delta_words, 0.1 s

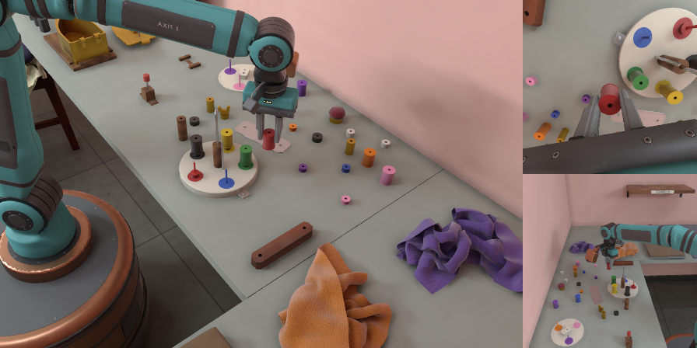R 36 686 852, 1 100 0, -97 1 26, 27. Base. Camera 817, 2 69 73, 100 -3 0

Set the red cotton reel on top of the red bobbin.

R left 78 up 8 near 25 ccw 6 tipleft 1 close 10 B500500500
